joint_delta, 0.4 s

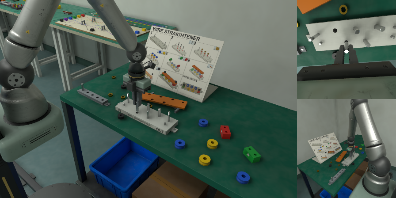R joints 23 27 -14 122 12 32 -47, 385 -242 73, 0 0 -100, 1 -100 0, 11. Torso joints 483. Base. Camera -240 -802 627, 66 53 -54, 63 -78 1

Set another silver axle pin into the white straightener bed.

R502506503501503492498489 B500500500
